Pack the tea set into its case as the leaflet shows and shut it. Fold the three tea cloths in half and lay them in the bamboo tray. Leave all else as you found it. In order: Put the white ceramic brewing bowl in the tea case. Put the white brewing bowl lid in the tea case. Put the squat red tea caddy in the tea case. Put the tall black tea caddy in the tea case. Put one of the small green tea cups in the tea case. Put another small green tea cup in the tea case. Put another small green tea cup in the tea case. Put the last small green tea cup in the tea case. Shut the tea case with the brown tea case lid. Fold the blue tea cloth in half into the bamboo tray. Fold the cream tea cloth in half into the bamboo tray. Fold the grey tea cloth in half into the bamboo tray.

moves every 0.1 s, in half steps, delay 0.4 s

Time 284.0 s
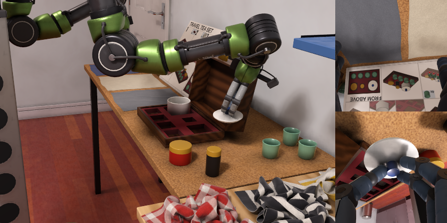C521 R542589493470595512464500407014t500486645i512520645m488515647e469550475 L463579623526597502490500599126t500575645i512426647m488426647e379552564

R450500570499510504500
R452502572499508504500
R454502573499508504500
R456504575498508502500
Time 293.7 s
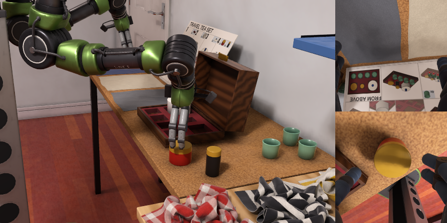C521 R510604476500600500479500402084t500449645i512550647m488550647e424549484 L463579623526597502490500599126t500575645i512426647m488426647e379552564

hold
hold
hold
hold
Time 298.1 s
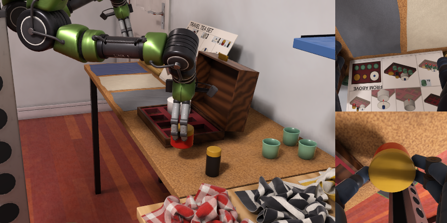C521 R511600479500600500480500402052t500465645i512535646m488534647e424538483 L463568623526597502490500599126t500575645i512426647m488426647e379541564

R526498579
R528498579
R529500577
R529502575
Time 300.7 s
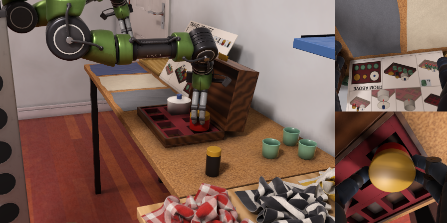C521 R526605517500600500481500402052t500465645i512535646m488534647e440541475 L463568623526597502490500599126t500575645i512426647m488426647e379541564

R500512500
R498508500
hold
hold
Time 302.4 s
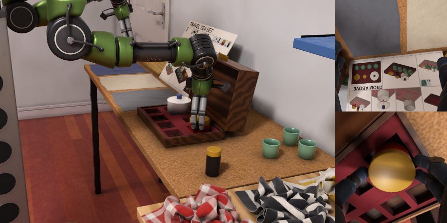C521 R526609517500600500481500402065t500459645i512540647m488540647e441541475 L463568623526597502490500599126t500575645i512426647m488426647e379541564

R500488498
R500474498
R497456496
R497444490
R500438472500502500500
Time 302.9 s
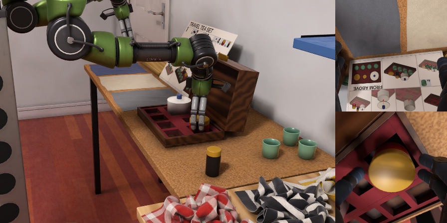C521 R526609517500600500481500402075t500454645i512545647m488545647e441541475 L463568623526597502490500599126t500575645i512426647m488426647e379541564

R502440447500504500500
R505450421500506500500
R506460400500506500500
R508470388
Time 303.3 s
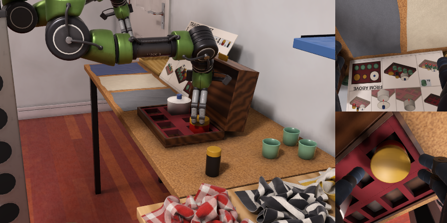C521 R526602517500600500481500402075t500454645i512545647m488545647e440541475 L463568623526597502490500599126t500575645i512426647m488426647e379541564

R509476381498504500500
R509484379498506500500
R506492378498506500500
R505498382498506500500
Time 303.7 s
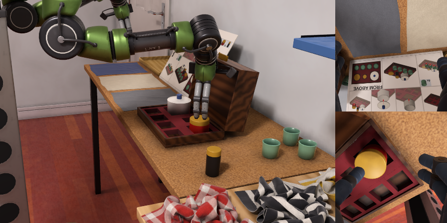C521 R527594504500600500478500402075t500454645i512545647m488545647e438540475 L463568623526597502490500599126t500575645i512426647m488426647e379541564

R504504386500506500500
R503508396
R503512407498506500500
R503514421
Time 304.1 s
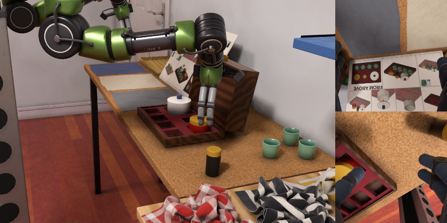C521 R529592488500600500475500403075t500454645i512545647m488545647e438540478 L463568623526597502490500599126t500575645i512426647m488426647e379541564

R500514433498504500500
R498514446
R500512456
R500508472
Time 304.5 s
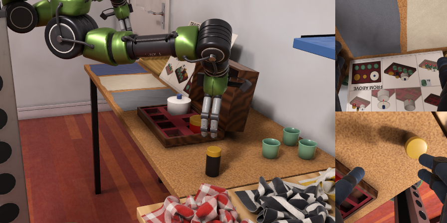C521 R530593471500600501473501404075t500454645i512545647m488545647e442541479 L463568623526597502490500599126t500575645i512426647m488426647e379541564

R498504484
hold
hold
R498498500500502500500
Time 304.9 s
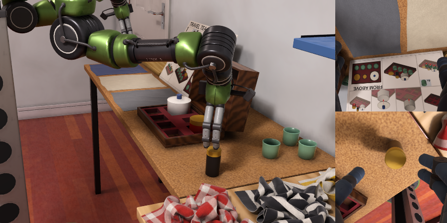C521 R530596461500600500471500404075t500454645i512545647m488545647e446541478 L463568623526597502490500599126t500575645i512426647m488426647e379541564

R498498500
hold
R498500500t500505500i500496500m500496500
R498510500i500495500
R500520500t500505500i500495500m500495500
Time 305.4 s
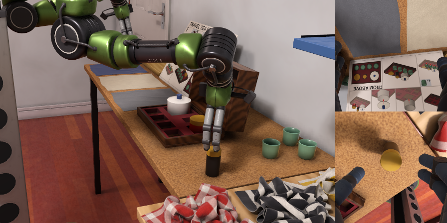C521 R530596459500600500471500404075t500454645i512545647m488545647e446541478 L463568623526597502490500599126t500575645i512426647m488426647e379541564

R500530500t500505500i500495500m500495500
R500532500t500505500i500495500m500495500
R498534500t500501500i500499500m500499500
R498532500t500505500i500496500m500497500
R498530500t500501500i500498500
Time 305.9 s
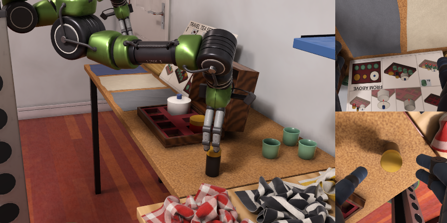C521 R530598459500600500470500405066t500458645i512541647m488542647e446541478 L463568623526597502490500599126t500575645i512426647m488426647e379541564

R498526500t500505499i500496499m500496499
Rt500499500i500499500m500499500
R498508500t500499500
hold
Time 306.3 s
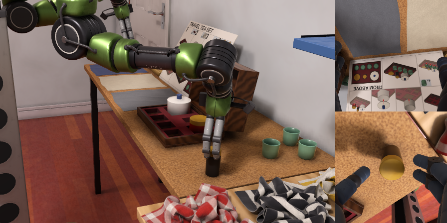C521 R530603459500600500470500405059t500462645i512538647m488538647e447541478 L463568623526597502490500599126t500575645i512426647m488426647e379541564

hold
hold
Rt500504500i500496500m500495500
Ri500495500
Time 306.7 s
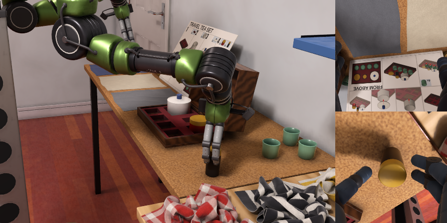C521 R530607460500600500470500405055t500464645i512535647m488536647e447541478 L463568623526597502490500599126t500575645i512426647m488426647e379541564

Rt500505501i500495500m500495500
Rt500505501i500495500m500494500
Rt500505500i500495500m500494500
Rt500506500i500495500m500494500
Rt500506500i500495500m500494500
Rt500506500i500495500m500494500
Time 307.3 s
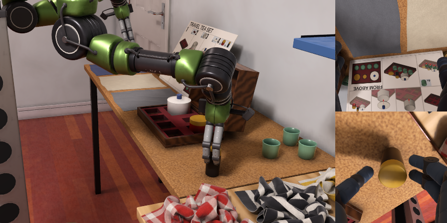C521 R531607460500600500470500405048t500467645i512532647m488532647e447541478 L463568623526597502490500599126t500575645i512426647m488426647e379541564

Rt500506500i500495500m500494500
Rt500501500i500495500m500499500
Rt500502499i500499500m500497499
Rt500507498i500496499m500494498
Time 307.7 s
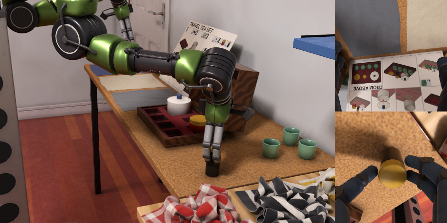C521 R530607460500600500470500405036t500473646i512527647m488526647e447541478 L463568623526597502490500599126t500575645i512426647m488426647e379541564

Rt500511496i500494497m500491497
Rt500513496i500492497m500490497
hold
Ri500492498
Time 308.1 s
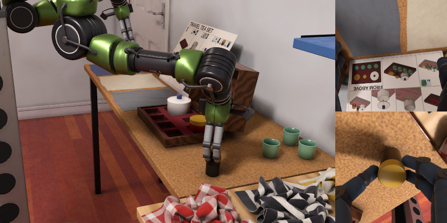C521 R530607460500600500470500405031t500475646i512523647m488523647e447541478 L463568623526597502490500599126t500575645i512426647m488426647e379541564

Rm500490497
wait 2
R498488500
R498478500
R496462503
R495452507
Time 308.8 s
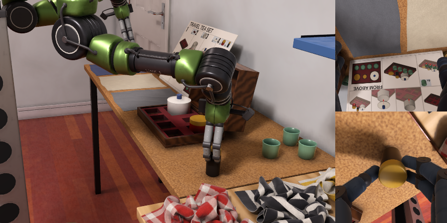C521 R530607460500600500470500405028t500478645i512522646m488523647e447541478 L463568623526597502490500599126t500575645i512426647m488426647e379541564

R489446524
R484446543
R475454564
R469464579
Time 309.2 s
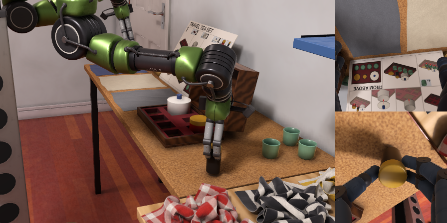C521 R530604460500600500470500405028t500478645i512522646m488523647e447541478 L463568623526597502490500599126t500575645i512426647m488426647e379541564

R465474590
R463480594
R464486596
R464490596
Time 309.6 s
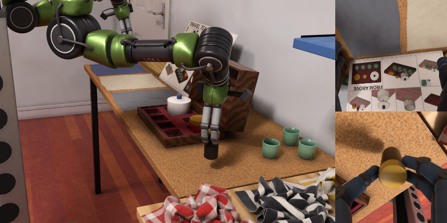C521 R529596465500600500470500405028t500478645i512522646m488523647e443541479 L463568623526597503490500599126t500575645i512426647m488426647e379541564

R464494596
R464496598
R464498598
R466500600
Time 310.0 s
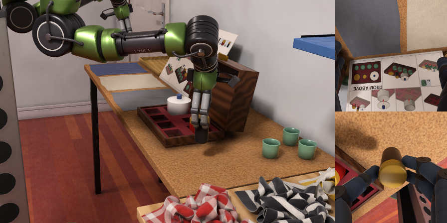C521 R523593480500600499470499405028t500478645i512522646m488523647e434540480 L463568623526597502490500599126t500575645i512426647m488426647e379541564

R470500599
R472502599
R476504600
R480506600
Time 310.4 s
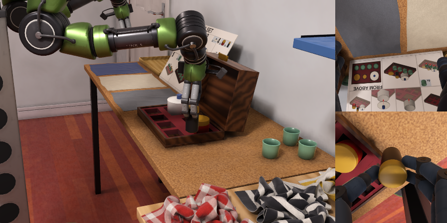C521 R518592496500600499470499405028t500478645i512522646m488523647e426538476 L463568623526597502490500599126t500575645i512426647m488426647e379541564

R492506598
R503508592
R516510583
R526512569
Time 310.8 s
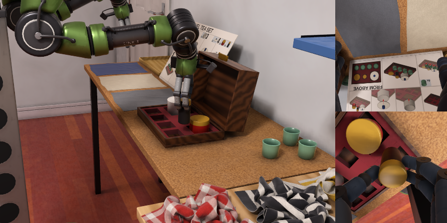C521 R514592509500600499470499405028t500478645i512522646m488523647e426538470 L463568623526597502490500599126t500575645i512426647m488426647e379541564

R532514552
R533516536
R528518522
R522516515
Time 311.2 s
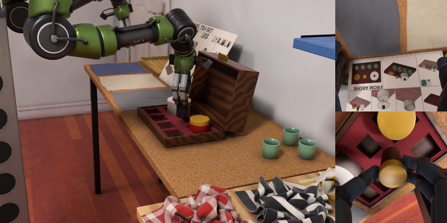C521 R513594526500600499470499405028t500478645i512522646m488523647e432539469 L463568623526597502490500599126t500575645i512426647m488426647e379541564

R513512508
hold
hold
hold
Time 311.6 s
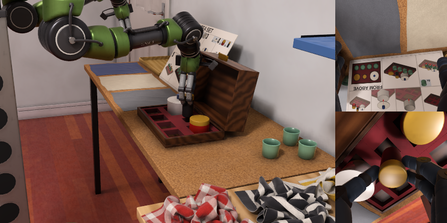C521 R518596533500600500470500405028t500478645i512522646m488523647e440540472 L463568623526597502490500599126t500575645i512426647m488426647e379541564

hold
R496502499
R494506499
R494510499
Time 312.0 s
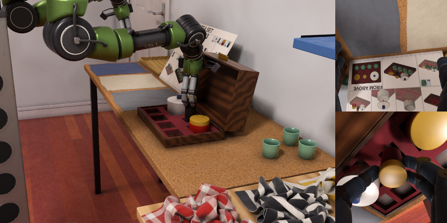C521 R520598535500600500470500405028t500478645i512522646m488523647e441541473 L463568623526597502490500599126t500575645i512426647m488426647e379541564

R496512499
R498512500
R498514500
R498514500
R498514498
